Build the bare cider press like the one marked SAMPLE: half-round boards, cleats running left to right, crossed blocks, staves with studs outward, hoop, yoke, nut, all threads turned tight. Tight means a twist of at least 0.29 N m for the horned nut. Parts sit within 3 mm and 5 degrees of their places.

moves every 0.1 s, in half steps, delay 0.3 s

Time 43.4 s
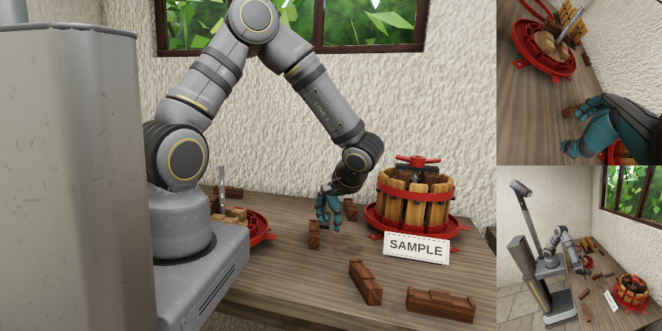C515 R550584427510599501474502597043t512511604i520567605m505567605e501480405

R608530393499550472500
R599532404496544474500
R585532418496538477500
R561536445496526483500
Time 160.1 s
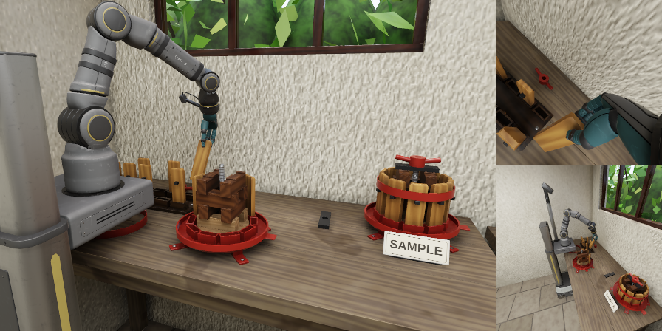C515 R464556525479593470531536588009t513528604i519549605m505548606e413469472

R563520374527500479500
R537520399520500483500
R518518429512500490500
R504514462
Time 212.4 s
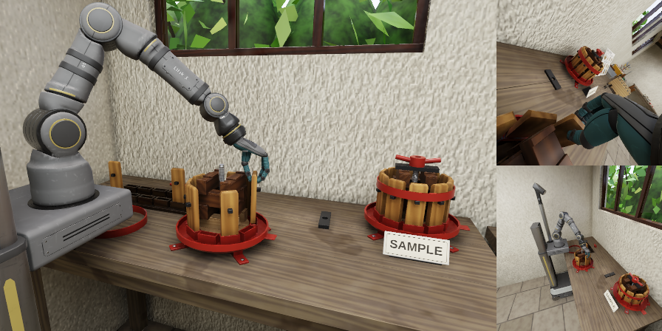C515 R504567465500600497600500496009t512528604i519549605m505549606e415474457

hold
hold
R500490500t502520492i499491497
R500482500
R500482500
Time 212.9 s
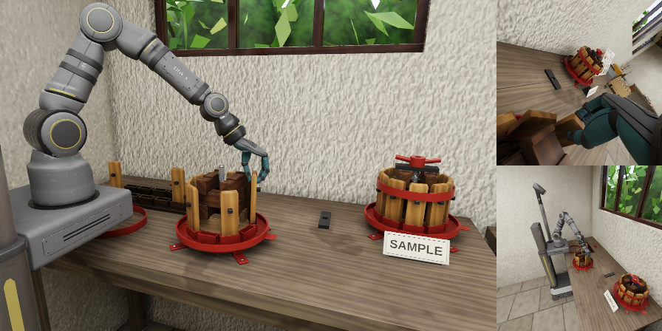C515 R504567465500600497600500496009t512528605i519549605m505549606e415474456

R500488500
hold
hold
hold
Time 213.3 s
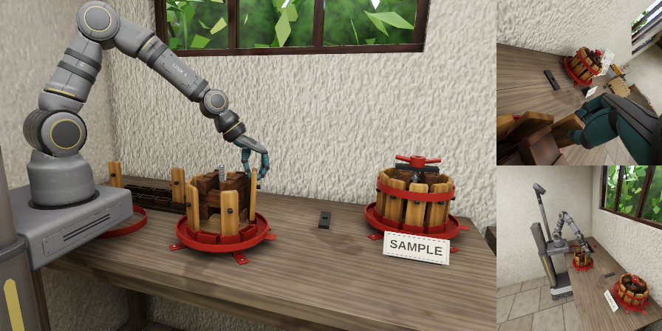C515 R504565464500600497600500496009t512528604i520549605m505549606e414473456

hold
R500504500500500497500
R499508498499500493500
R499510498499502493500
R498510501499502493500
R500510500
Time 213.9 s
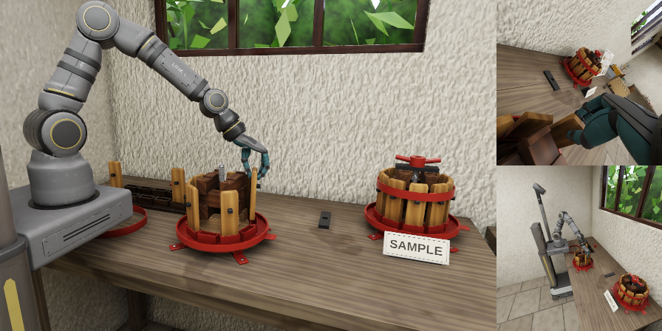C515 R504564464500600497600500496009t512528604i520549605m505549606e414473455

R500514500
R500514500
R500514500
R500514500
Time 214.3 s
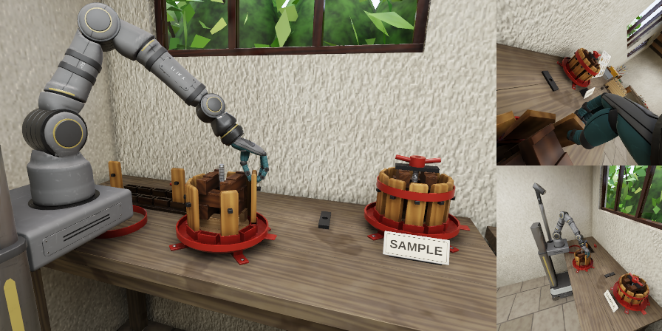C515 R504567464504600497600495495009t512528604i520549605m505549606e413474458

R500514500
R501514502
R501512502
R501512502
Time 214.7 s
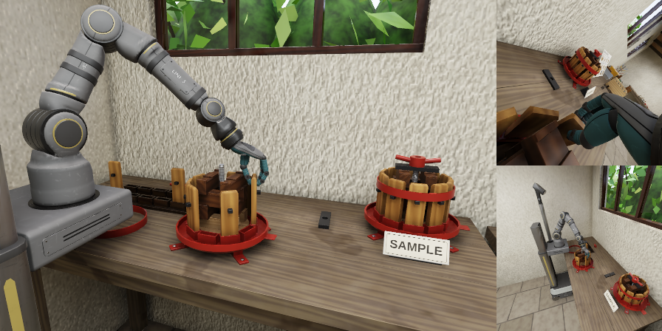C515 R504569464504600497600495495009t512528604i520549605m505549606e414474459

R500514500
R500514500
R500510500
hold
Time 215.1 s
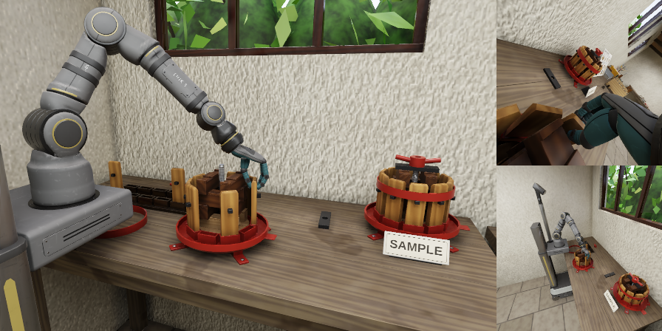C515 R504572464504600497600495495009t512528604i520549605m505549606e416475460

hold
Rt501512496i499494498m500494497
R501500502t500502500i500499500m500499500
Rt500499500i500501500m500501500
Rt500499500i500502500m500502500
Rt500499500i500502500m500502500
R500496500t500498500i500503500m500503500
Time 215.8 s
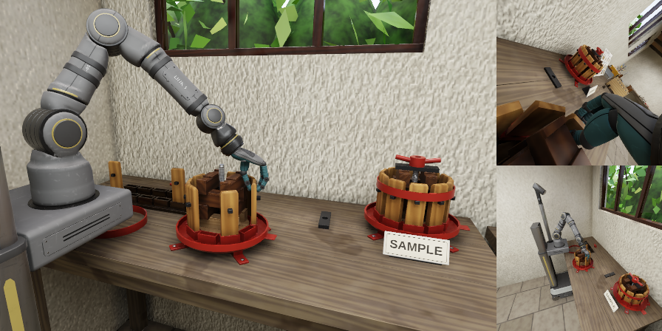C515 R504573464504600497600495495009t512528604i520549605m505549606e416476461

R500482500t501494500i500506500m500506500
R500464500t501496499m500505499
R498444501t501498500i500503500
R497432505498504501500
R487432516497518503500t500498500i500502500m501503500
